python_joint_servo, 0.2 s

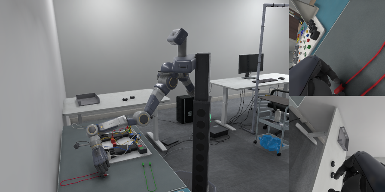R joints 103 48 -47 136 55 -98 -36, 321 -446 1072, 20 -61 -77, 95 31 0, 11, tips 15 28 124, 15 65 125, 6 44 74, -10 40 66, -21 39 60. L joints 55 51 -19 32 -25 -89 78, 319 682 775, -22 -12 -97, 56 -83 -3, 8, tips 14 -31 124, 15 -63 126, 6 -44 74, -10 -40 66, -21 -39 60. Torso joints 579. Base. Camera -264 1507 1451, 36 -90 -25, -93 -36 -4
right.servo_j([1.800, 0.842, -0.819, 2.378, 0.953, -1.712, -0.636])
right.gripper.move(0.011)
right.move_thumb(0.015, 0.028, 0.124)
right.move_index(0.015, 0.065, 0.125)
right.move_middle(0.006, 0.044, 0.074)
right.move_ring(-0.010, 0.040, 0.066)
right.move_little(-0.021, 0.039, 0.060)
left.servo_j([0.967, 0.895, -0.333, 0.565, -0.444, -1.549, 1.355])
left.gripper.move(0.008)
left.move_thumb(0.014, -0.031, 0.124)
left.move_index(0.015, -0.063, 0.126)
left.move_middle(0.006, -0.044, 0.074)
left.move_ring(-0.010, -0.040, 0.066)
left.move_little(-0.021, -0.039, 0.060)
torso.move(0.579)
base.move(0.000, 0.000, 0.000)

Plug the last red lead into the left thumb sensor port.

right.servo_j([1.797, 0.846, -0.818, 2.379, 0.954, -1.715, -0.631])
right.gripper.move(0.012)
right.move_ring(-0.010, 0.041, 0.066)
right.move_little(-0.021, 0.039, 0.059)
left.servo_j([0.967, 0.889, -0.334, 0.560, -0.445, -1.544, 1.360])
left.gripper.move(0.001)
left.move_thumb(0.015, -0.035, 0.124)
left.move_index(0.016, -0.059, 0.125)
left.move_little(-0.021, -0.039, 0.059)
